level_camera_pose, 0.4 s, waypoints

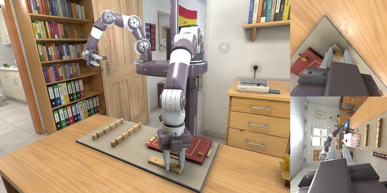R -272 65 958, 50 13 -86, -34 94 -5, 26. L 73 381 471, 1 100 1, -100 1 -7, 36. Base. Camera 415, -2 29 96, 100 6 0
R432516490550513414466594495026 L518595368501600501400501493036 B500500500

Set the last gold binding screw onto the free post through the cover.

R432516490550514414466594495026 L518595368500600501400501493000
